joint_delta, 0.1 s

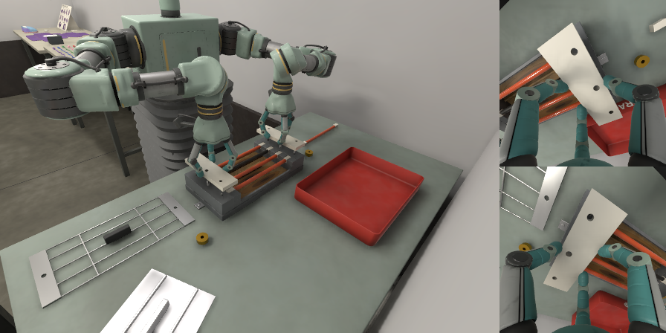R joints 91 32 -90 110 -125 110 127, 457 -119 115, 0 0 -100, -11 99 0, 57, tips 0 -43 147, 29 18 145, -28 18 146. L joints 80 36 -75 118 -139 126 132, 430 146 112, 1 0 -100, -10 99 0, 55, tips 0 42 147, 25 -18 145, -27 -18 145. Torso joints 342. Base. Camera 963 -407 525, -63 52 -58, 62 79 3

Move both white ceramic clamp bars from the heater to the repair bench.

R521494497480518503440485t500518496i497488497m503488497 L521512510515518518496485t500482496i496510497m505514496 B500500500
